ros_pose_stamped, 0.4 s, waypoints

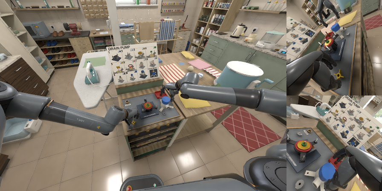R 587 -233 127, 0 1 -100, 90 44 1, 76, tips 17 1 124, 28 93 125, 6 93 125, -13 40 67. L 467 20 44, 0 1 -100, -80 60 0, 44, tips 17 -18 123, 26 -78 125, 6 -78 125, -13 -40 66. Base. Head -6 46. Camera 130 -9 619, 70 -8 -71, -11 -99 0
right_pose: {position: {x: 0.5873, y: -0.2333, z: 0.1268}, orientation: {x: -0.527, y: -0.850, z: -0.004, w: 0.001}}
right_gripper: {position: 0.0757}
right_thumb: {thumb_x: 0.0166, thumb_y: 0.0008, thumb_z: 0.1238}
right_index: {index_x: 0.0278, index_y: 0.0929, index_z: 0.1249}
right_middle: {middle_x: 0.0056, middle_y: 0.0931, middle_z: 0.1247}
right_ring: {ring_x: -0.0131, ring_y: 0.0404, ring_z: 0.0668}
left_pose: {position: {x: 0.4668, y: 0.0200, z: 0.0440}, orientation: {x: -0.449, y: 0.894, z: 0.003, w: 0.001}}
left_gripper: {position: 0.0435}
left_thumb: {thumb_x: 0.0167, thumb_y: -0.0176, thumb_z: 0.1233}
left_index: {index_x: 0.0264, index_y: -0.0777, index_z: 0.1246}
left_middle: {middle_x: 0.0056, middle_y: -0.0776, middle_z: 0.1245}
left_ring: {ring_x: -0.0131, ring_y: -0.0405, ring_z: 0.0660}
base: {forward: 0.0000, left: 0.0000, turn_left: 0.000}
head: {pan: -0.111, tilt: 0.794}

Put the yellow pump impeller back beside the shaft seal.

right_pose: {position: {x: 0.5875, y: -0.2332, z: 0.1268}, orientation: {x: -0.527, y: -0.850, z: -0.004, w: 0.001}}
right_gripper: {position: 0.0756}
right_thumb: {thumb_x: 0.0168, thumb_y: 0.0009, thumb_z: 0.1239}
right_index: {index_x: 0.0273, index_y: 0.0924, index_z: 0.1248}
right_middle: {middle_x: 0.0056, middle_y: 0.0935, middle_z: 0.1247}
right_ring: {ring_x: -0.0133, ring_y: 0.0400, ring_z: 0.0661}
left_pose: {position: {x: 0.4673, y: 0.0197, z: 0.0266}, orientation: {x: -0.449, y: 0.893, z: 0.002, w: 0.001}}
left_gripper: {position: 0.0464}
left_thumb: {thumb_x: 0.0167, thumb_y: -0.0157, thumb_z: 0.1233}
left_index: {index_x: 0.0265, index_y: -0.0782, index_z: 0.1245}
left_middle: {middle_x: 0.0056, middle_y: -0.0772, middle_z: 0.1245}
left_ring: {ring_x: -0.0131, ring_y: -0.0404, ring_z: 0.0659}
head: {pan: -0.113, tilt: 0.794}
